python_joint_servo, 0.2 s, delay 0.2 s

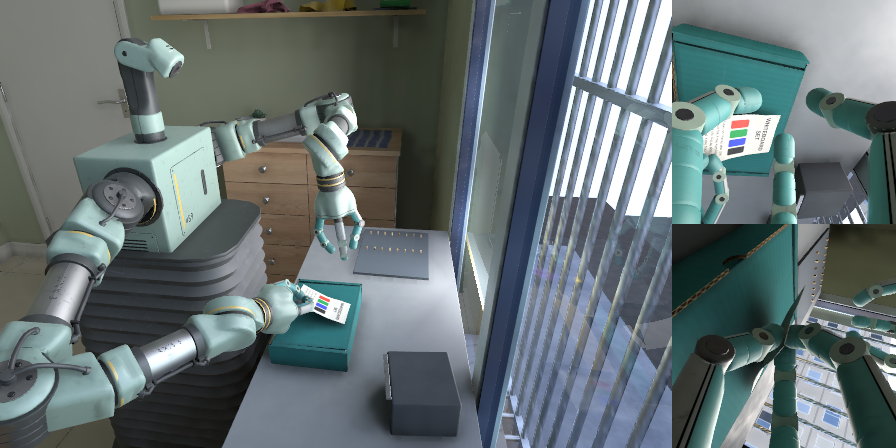R joints 46 75 -65 133 -78 28 155, 378 -143 93, 27 87 -41, 53 22 82, 0, tips 0 -8 147, 5 4 146, -6 5 146. L joints 104 12 -93 105 -118 105 104, 449 -16 150, 14 0 -99, 71 69 10, 39, tips 0 28 147, 24 -14 146, -24 -14 146. Torso joints 263. Base. Camera 572 -859 626, -14 89 -44, 99 15 -2
right.servo_j([0.800, 1.307, -1.141, 2.319, -1.365, 0.483, 2.708])
right.gripper.move(0.000)
right.move_thumb(0.000, -0.008, 0.147)
right.move_index(0.005, 0.004, 0.146)
right.move_middle(-0.006, 0.005, 0.146)
left.servo_j([1.823, 0.214, -1.625, 1.835, -2.051, 1.828, 1.807])
left.gripper.move(0.039)
left.move_thumb(0.000, 0.028, 0.147)
left.move_index(0.024, -0.014, 0.146)
left.move_middle(-0.024, -0.014, 0.146)
torso.move(0.263)
base.move(0.000, 0.000, 0.000)

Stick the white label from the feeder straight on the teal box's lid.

right.servo_j([0.816, 1.277, -1.154, 2.270, -1.319, 0.591, 2.751])
right.move_thumb(0.000, 0.001, 0.141)
right.move_index(-0.005, -0.003, 0.139)
right.move_middle(0.003, -0.002, 0.140)
left.servo_j([1.823, 0.214, -1.625, 1.836, -2.051, 1.828, 1.807])
left.gripper.move(0.040)
left.move_thumb(0.000, 0.027, 0.146)
left.move_middle(-0.024, -0.014, 0.147)
base.move(0.000, 0.000, 0.001)
